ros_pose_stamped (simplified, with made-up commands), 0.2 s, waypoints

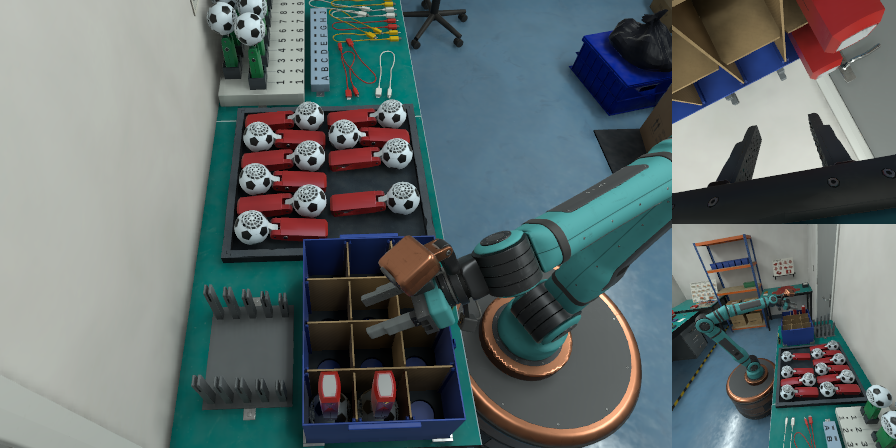R 551 231 276, 88 23 -41, -12 96 26, 54. Base. Camera 596 547 1014, 2 -55 -83, -100 -4 0
pose: {position: {x: 0.5513, y: 0.2312, z: 0.2758}, orientation: {x: 0.016, y: 0.840, z: 0.145, w: 0.523}}
gripper: {position: 0.0544}
base: {forward: 0.0000, left: 0.0000, turn_left: 0.000}

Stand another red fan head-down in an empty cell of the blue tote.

pose: {position: {x: 0.5620, y: 0.1626, z: 0.2632}, orientation: {x: 0.026, y: 0.849, z: 0.140, w: 0.509}}
